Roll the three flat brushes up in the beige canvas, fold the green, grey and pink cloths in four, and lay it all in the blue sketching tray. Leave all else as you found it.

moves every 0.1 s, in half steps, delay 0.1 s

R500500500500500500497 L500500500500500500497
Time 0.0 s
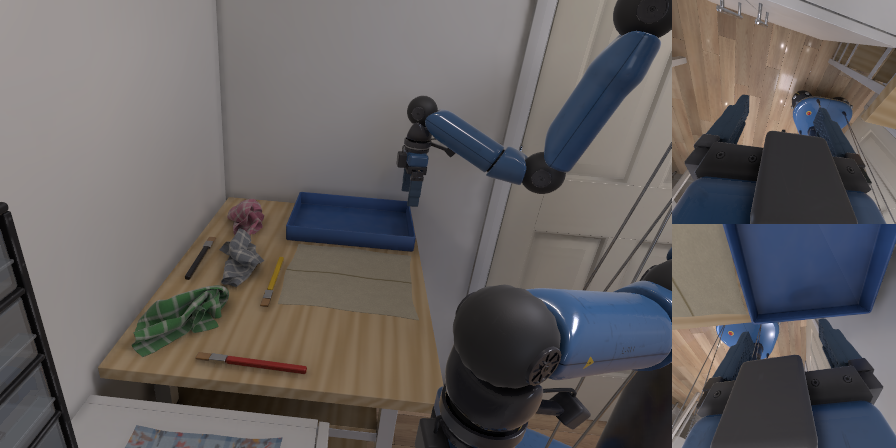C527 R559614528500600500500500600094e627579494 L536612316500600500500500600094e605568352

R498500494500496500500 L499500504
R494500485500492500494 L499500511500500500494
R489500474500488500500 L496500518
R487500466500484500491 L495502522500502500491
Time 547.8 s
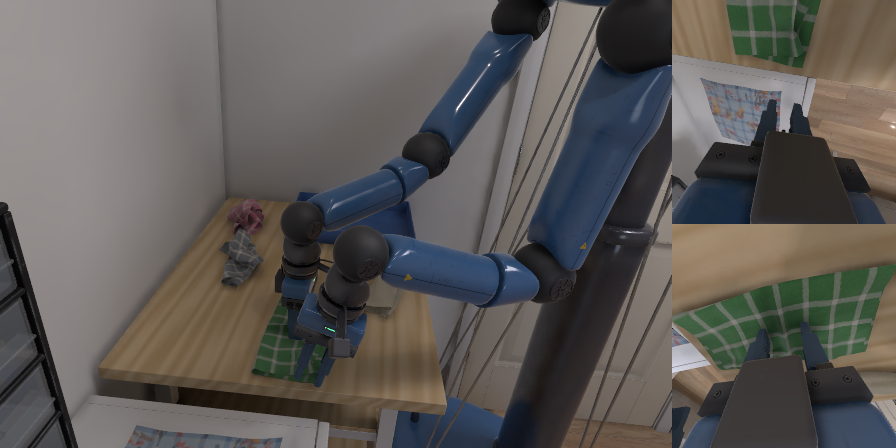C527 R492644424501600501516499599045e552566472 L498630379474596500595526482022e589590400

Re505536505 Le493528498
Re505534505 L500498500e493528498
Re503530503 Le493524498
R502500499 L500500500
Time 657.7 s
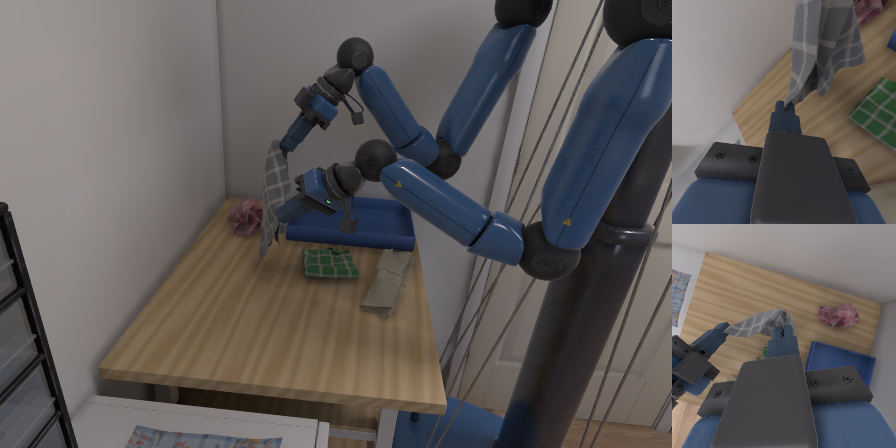C527 R479570485442581492464483592002e569577503 L479596452426563524565556551002e592583407

R501510512521474501500 L501488496484508494500
R501512512521472501500 L499486496484508494500
R501512512521470501500 L499486496484508494500
R502512514523470500500 L499486496484508494500
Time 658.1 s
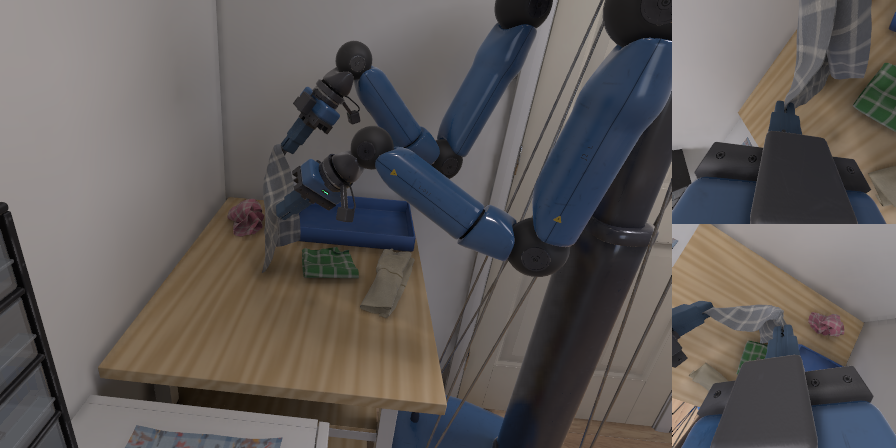C527 R479572487443582494447470579002e570578504 L479594451430569521570559541002e588582409

R502514514523470500500 L499486496484510494500
R501514512523470502500 L501484496484510494500
R501514512523470502500 L501484496484508494500
R501512512523472500500 L499484496484508494500
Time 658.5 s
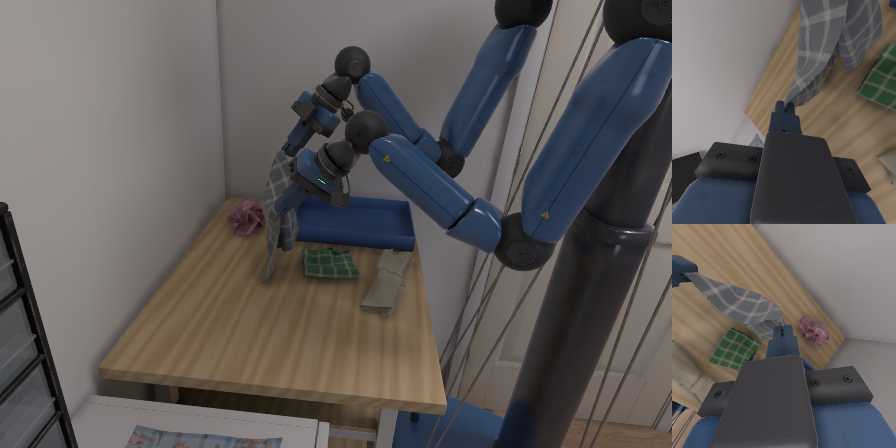C527 R479576490444583495431457559002e572579505 L479591451435574517575559529002e583581411

R501512512521472501500 L499484496484510494500
R499514513521472501500 L499486496484510496500
R499514513521474501500 L499486496486508495500
R501510510519476501500 L501486498486506495500
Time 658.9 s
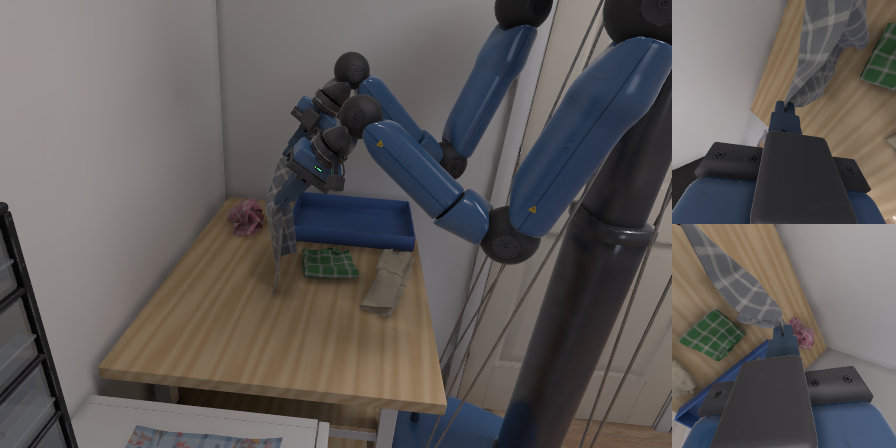C527 R479579493444583496421449534002e574579506 L479587450439579512579559516002e578580413

R501510510516478500500 L501486498486506495500
R501510510515482500500 L499488498488506495500
R502508508513484501500 L499488498491506496500
R502506506511486501500 L499492498493504498500
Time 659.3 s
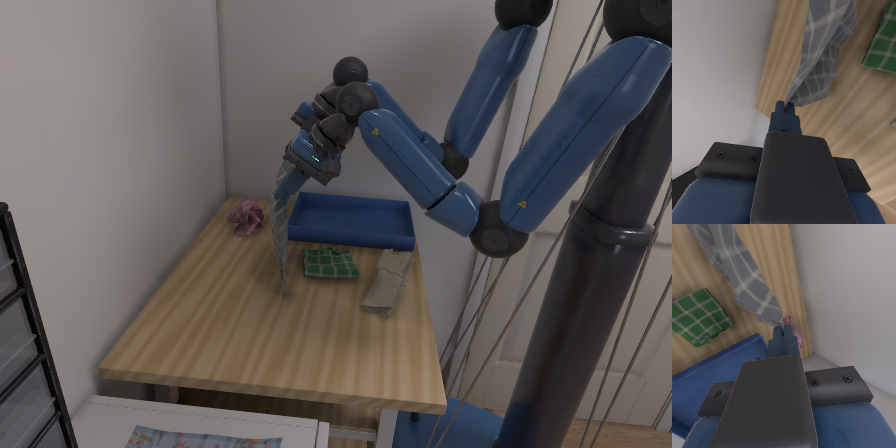C527 R479581495444583498417445514003e575580507 L479584449443582507582557507002e574579416

R500504506508488500500 L499492498493504498500
R501504504506492500500 L499494498
R501502502504494501500 L499496498498502499500
hold
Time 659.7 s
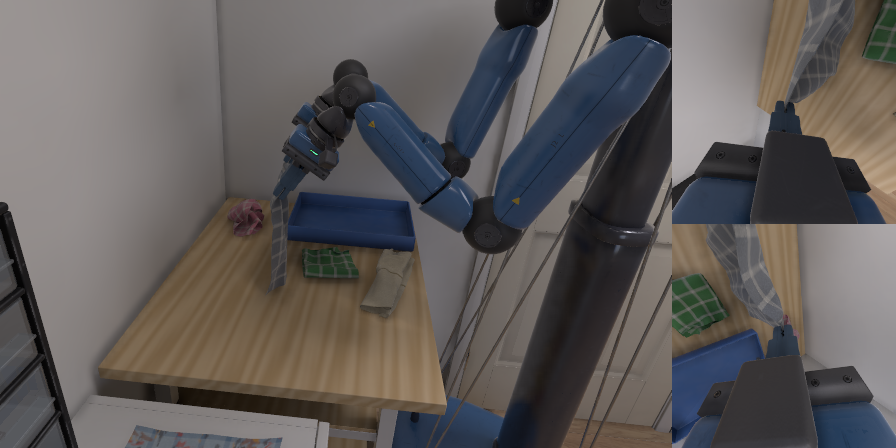C527 R479582497444583498417444503003e576580507 L479583449444583505583556501002e572578417

hold
hold
hold
hold
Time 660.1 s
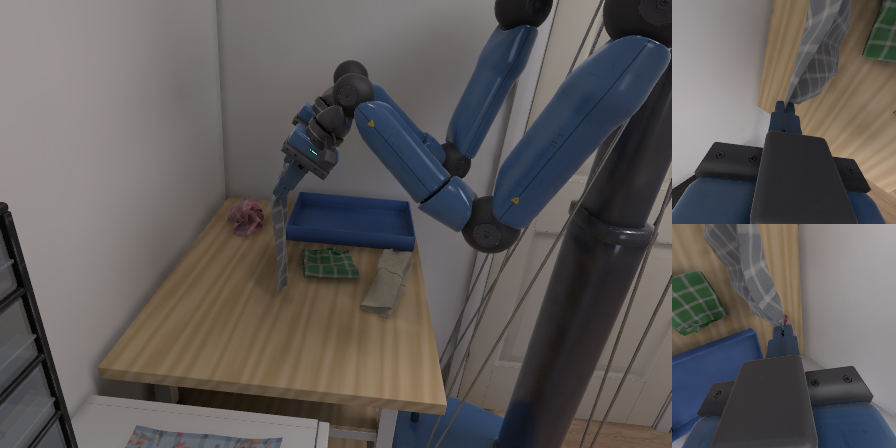C527 R479583497444583498417444501003e576580507 L478583449445583505583555501002e571578417

hold
hold
hold
hold
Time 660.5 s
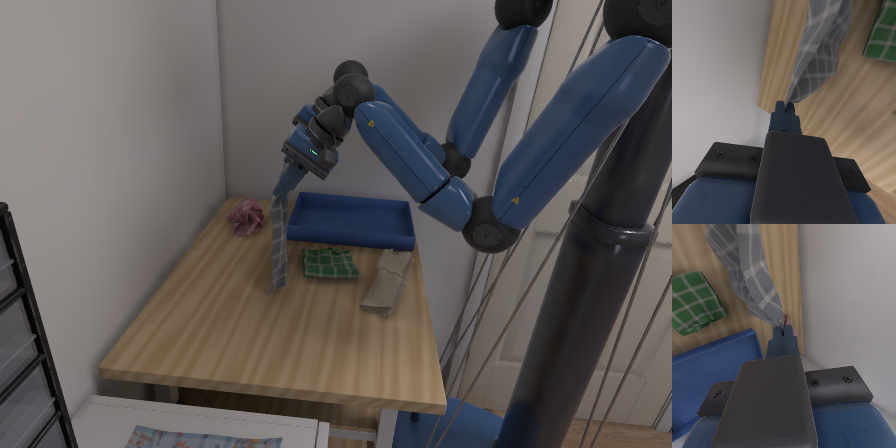C527 R479583497444583498417444501003e576580507 L479583449445583505583555501002e571578417

hold
hold
hold
R500508500501500498500 L500506500498500501500
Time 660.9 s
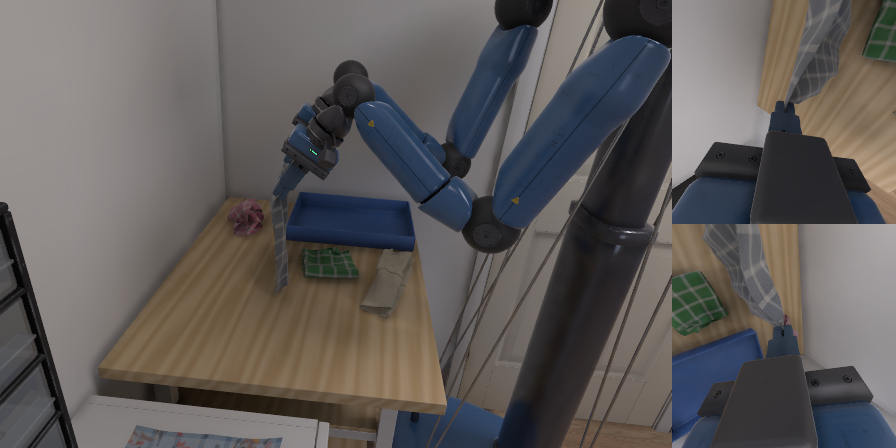C527 R479583497444583498417444501003e576580507 L479583448445583505583555501002e571578417

R500516500 L499516498498500499500
R499522502499500498500 L499522498
R497524503 L497526497499500498500
R492526502 L493526498
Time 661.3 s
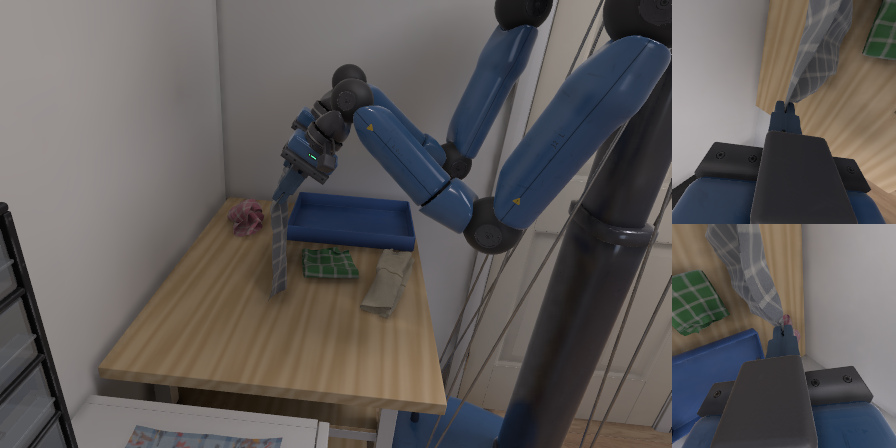C527 R479586497445584499416445501003e577580507 L478586448445584504584555500002e572578417

R488530503 L489528499
R483530505 L483530498
R478532504 L477532498
R474534503 L472532497
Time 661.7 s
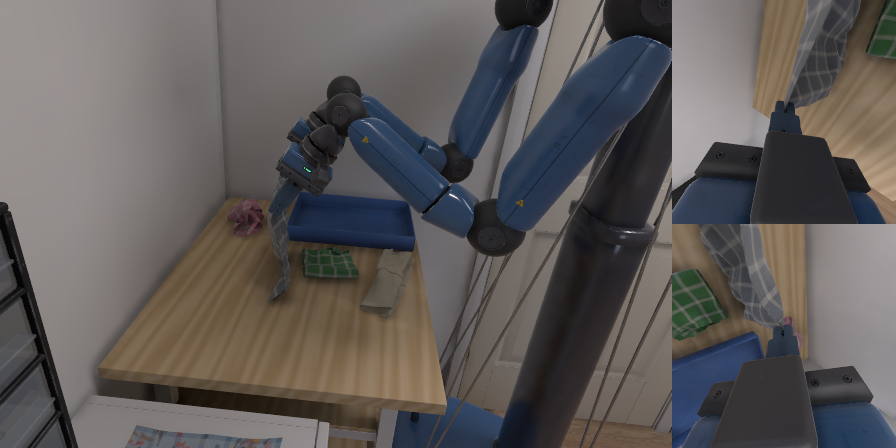C527 R476592497446584498416446501003e578581508 L476592448446584503584554500002e573578416

R470534504 L470534497
R469532502 L470534497
R471532501 L471532499
R471532501 L471530499
